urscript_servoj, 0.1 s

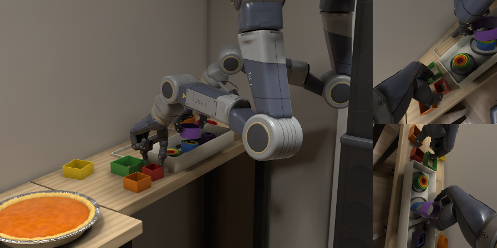R joints -35 1 -1 102 -12 -66 -24, 418 -23 84, 27 -34 -90, 62 78 -11, 31, tips 15 15 124, 15 77 125, 7 45 63, -10 42 56, -22 41 51. L joints -47 -17 34 109 5 -57 8, 397 168 55, 0 0 -100, -99 15 0, 25, tips 14 -19 124, 15 -75 125, 7 -44 74, -10 -40 66, -21 -39 59. Torso joints 744. Base. Camera -519 1290 611, 56 -77 -31, -81 -58 -1
servoj([-0.6167, 0.0140, -0.0126, 1.7755, -0.2094, -1.1474, -0.4187]) # right
rq_move(172) # right
set_thumb([0.015, 0.015, 0.124]) # right
set_index([0.015, 0.077, 0.125]) # right
set_middle([0.007, 0.045, 0.063]) # right
set_ring([-0.010, 0.042, 0.056]) # right
set_little([-0.022, 0.041, 0.051]) # right
servoj([-0.8155, -0.3051, 0.5885, 1.8946, 0.0910, -0.9979, 0.1359]) # left
rq_move(188) # left
set_thumb([0.014, -0.019, 0.124]) # left
set_index([0.015, -0.075, 0.125]) # left
set_middle([0.007, -0.044, 0.074]) # left
set_ring([-0.010, -0.040, 0.066]) # left
set_little([-0.021, -0.039, 0.059]) # left
set_torso([0.744])
set_base([0.000, 0.000, 0.0000])

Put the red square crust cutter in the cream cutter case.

servoj([-0.6157, 0.0092, -0.0123, 1.7678, -0.2100, -1.1348, -0.4173]) # right
rq_move(213) # right
set_thumb([0.015, 0.026, 0.123]) # right
set_index([0.016, 0.064, 0.123]) # right
set_middle([0.007, 0.044, 0.063]) # right
set_ring([-0.011, 0.042, 0.056]) # right
set_little([-0.021, 0.040, 0.052]) # right
servoj([-0.8151, -0.3058, 0.5889, 1.8930, 0.0916, -0.9955, 0.1349]) # left
rq_move(178) # left
set_thumb([0.014, -0.015, 0.124]) # left
set_index([0.015, -0.078, 0.125]) # left
set_base([0.000, 0.000, -0.0002])
